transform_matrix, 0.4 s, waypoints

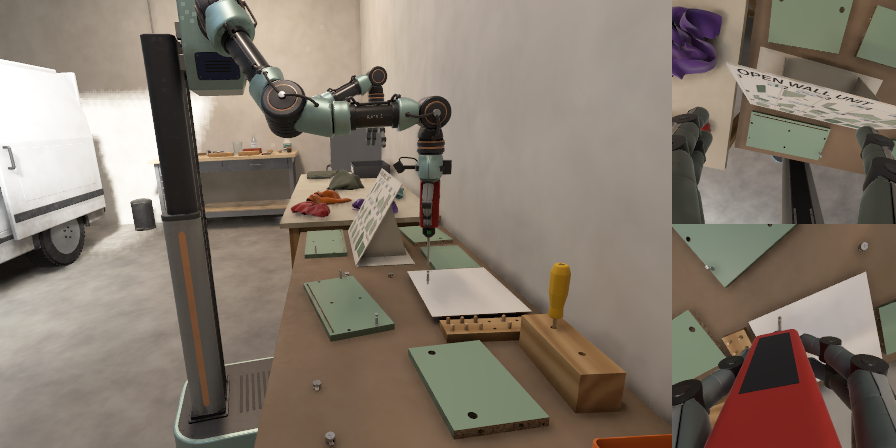R 500 -500 234, 1 3 -100, 52 85 3, 36, tips 0 -31 144, 12 20 147, -12 24 145. L 589 125 374, 0 0 -100, 0 -100 0, 126, tips 0 75 145, 12 -74 147, -12 -74 147. Base. Camera 99 -1314 458, 21 94 -25, 97 -23 -4
right matrix: -0.855 0.519 0.006 0.500 0.519 0.854 0.031 -0.500 0.011 0.030 -0.999 0.234; gripper: 0.036; thumb: 0.000 -0.031 0.144; index: 0.012 0.020 0.147; middle: -0.012 0.024 0.145
left matrix: 1.000 0.000 -0.002 0.589 0.000 -1.000 0.002 0.125 -0.002 -0.002 -1.000 0.374; gripper: 0.126; thumb: 0.000 0.075 0.145; index: 0.012 -0.074 0.147; middle: -0.012 -0.074 0.147
base: 0.000 0.000 0.000

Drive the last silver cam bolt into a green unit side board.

right matrix: -0.855 0.519 0.007 0.500 0.519 0.855 0.029 -0.498 0.009 0.028 -1.000 0.236; gripper: 0.021; thumb: 0.000 0.000 0.133; index: 0.012 -0.011 0.133; middle: -0.012 0.008 0.139
left matrix: 1.000 0.000 -0.002 0.588 0.000 -1.000 0.001 0.127 -0.002 -0.001 -1.000 0.375
base: -0.043 0.102 -0.033
